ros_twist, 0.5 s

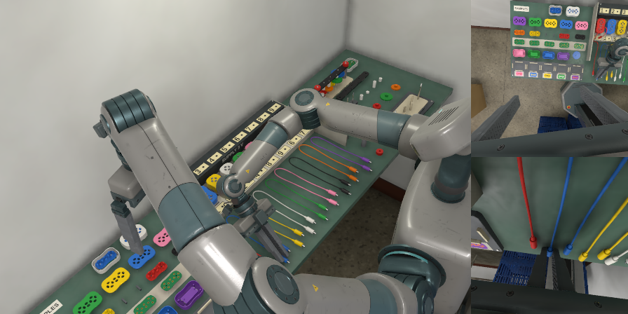R 422 42 17, -70 15 -70, -21 -98 0, 11. L 523 380 522, 0 0 -100, 0 -100 0, 128. Base. Camera 68 801 1264, 38 -60 -70, -88 -48 -7

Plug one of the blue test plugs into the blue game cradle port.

right_twist: {linear: {x: 0.037, y: -0.011, z: 0.071}, angular: {x: -0.11, y: -0.48, z: 0.00}}
right_gripper: {position: 0.000}
left_twist: {linear: {x: 0.000, y: 0.000, z: 0.000}, angular: {x: 0.00, y: 0.00, z: 0.00}}
left_gripper: {position: 0.128}
cmd_vel: {linear: {x: 0.000, y: 0.000}, angular: {z: 0.000}}
